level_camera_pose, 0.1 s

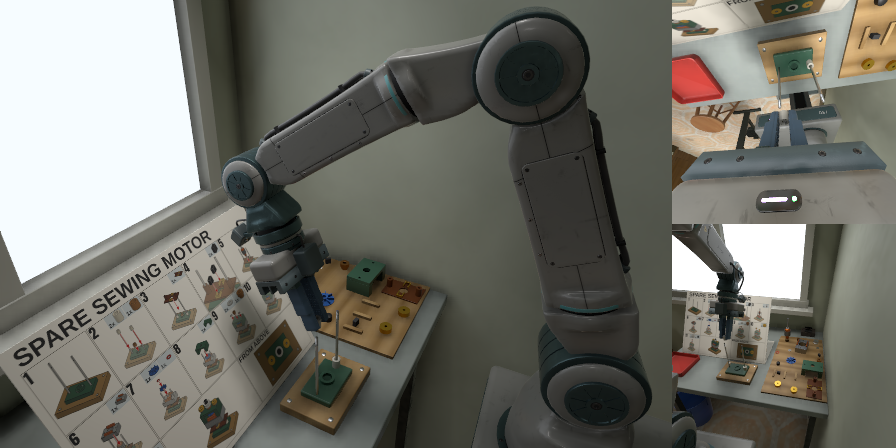R -25 445 517, 36 91 -22, 52 0 85, 13. Base. Camera 626, 1 48 87, 100 -1 0
R494611379536591478552500585013 B500500500

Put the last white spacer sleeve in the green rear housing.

R494611378537591481546500589010
